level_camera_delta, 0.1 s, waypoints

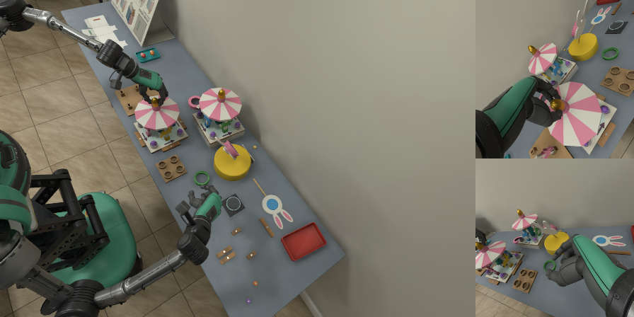R -25 761 313, -44 61 66, 84 0 55, 12, tips 15 27 124, 15 66 125, 6 44 74, -10 40 66, -21 39 60. L -210 760 658, -1 100 0, -99 -1 -14, 18, tips 14 -31 124, 24 -64 126, 6 -63 125, -9 -41 57, -21 -41 52. Base. Camera 950, 11 86 49, 99 -13 0

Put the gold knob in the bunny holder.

R500500500500500500499t500500499i500501500m500500500r500500500l500500500 L501500499501449500486t504478492i498513496m500510496r500500500l500500500 B500500500
